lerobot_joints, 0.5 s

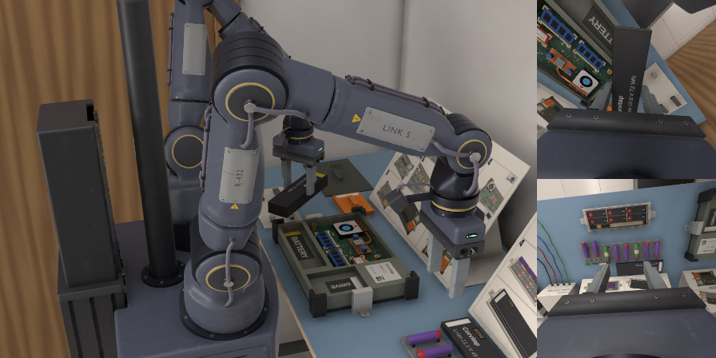R joints 8 4 -4 105 -21 68 -4, 375 -341 243, 0 0 -100, 0 100 0, 60. L joints -5 10 -4 132 -30 42 65, 312 227 129, 0 1 -100, -66 75 0, 52. Torso joints 537. Base. Camera -84 -1099 845, 21 87 -45, 97 -25 -3
{"right_j1.pos": 7.6, "right_j2.pos": 4.2, "right_j3.pos": -4.1, "right_j4.pos": 105.0, "right_j5.pos": -20.7, "right_j6.pos": 67.7, "right_j7.pos": -4.4, "right_grip.pos": 55, "left_j1.pos": -5.4, "left_j2.pos": 9.8, "left_j3.pos": -4.3, "left_j4.pos": 132.0, "left_j5.pos": -29.8, "left_j6.pos": 42.4, "left_j7.pos": 65.5, "left_grip.pos": 47, "t1.pos": 537.2, "forward.pos": 0.0, "left.pos": 0.0, "turn_left.pos": 0.0}

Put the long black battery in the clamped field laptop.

{"right_j1.pos": 7.7, "right_j2.pos": 4.2, "right_j3.pos": -4.1, "right_j4.pos": 105.0, "right_j5.pos": -20.7, "right_j6.pos": 67.8, "right_j7.pos": -4.5, "right_grip.pos": 55, "left_j1.pos": -24.4, "left_j2.pos": 19.9, "left_j3.pos": -1.9, "left_j4.pos": 135.4, "left_j5.pos": -30.6, "left_j6.pos": 36.6, "left_j7.pos": 133.3, "left_grip.pos": 38, "t1.pos": 537.0, "forward.pos": 0.0, "left.pos": 0.1, "turn_left.pos": 0.0}
